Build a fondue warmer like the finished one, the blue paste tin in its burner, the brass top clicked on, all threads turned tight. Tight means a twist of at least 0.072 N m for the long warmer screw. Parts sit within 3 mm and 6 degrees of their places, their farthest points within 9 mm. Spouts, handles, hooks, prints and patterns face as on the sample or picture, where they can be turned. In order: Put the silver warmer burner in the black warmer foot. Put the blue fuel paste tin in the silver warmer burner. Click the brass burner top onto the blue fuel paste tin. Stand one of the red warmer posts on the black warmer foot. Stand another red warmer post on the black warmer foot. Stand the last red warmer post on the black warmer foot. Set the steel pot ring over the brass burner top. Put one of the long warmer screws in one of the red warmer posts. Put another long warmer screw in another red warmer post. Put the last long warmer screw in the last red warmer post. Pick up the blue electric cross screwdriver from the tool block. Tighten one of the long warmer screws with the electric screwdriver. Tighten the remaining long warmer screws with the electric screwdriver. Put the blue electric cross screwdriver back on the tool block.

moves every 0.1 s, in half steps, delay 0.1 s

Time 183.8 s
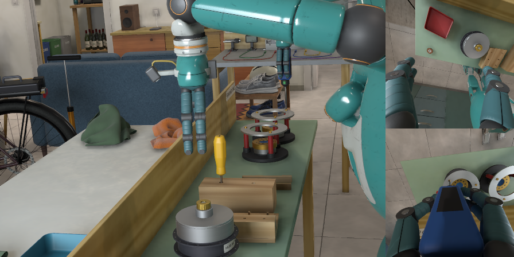C515 R573599788500600499469499405035t500474644i512526646m488527646e635527748 L497573523500600500507500600126t500575645i512426647m488426647e565531497

R501526502
hold
R500526500
hold
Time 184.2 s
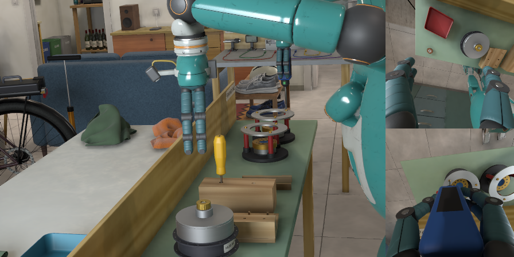C515 R573600788500600499469499405035t500474644i512526646m488527646e635527748 L497573523500600500507500600126t500575645i512426647m488426647e565531497

R501526502
hold
R500526500
hold
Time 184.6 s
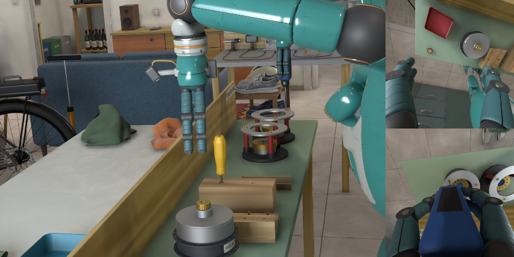C515 R573600788500600499469499405035t500474644i512526646m488527646e635528748 L497573523500600500507500600126t500575645i512426647m488426647e565531497

hold
R502526499
R503526498
hold
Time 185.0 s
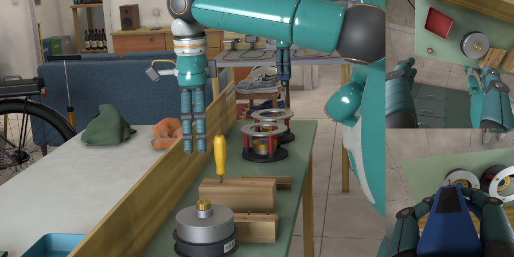C515 R573600788499600499470499405035t500474644i512526646m488526646e635528748 L497573523500600500507500600126t500575645i512426647m488426647e565531497

R503528501
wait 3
R503526501498500497500
R503510501498492497500
R503494501499486498500
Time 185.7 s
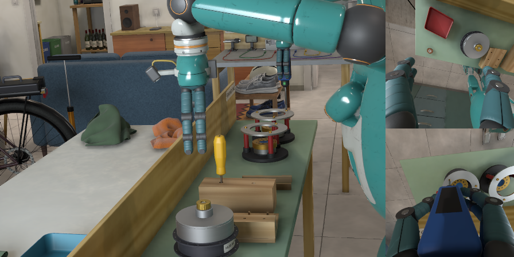C515 R573600788500600499471499404035t500474644i512526646m488526646e634528748 L497573523500600500507500600126t500575645i512426647m488426647e565531497

R501488502500490500500
R500482500500496500500
R499476498
R499476498
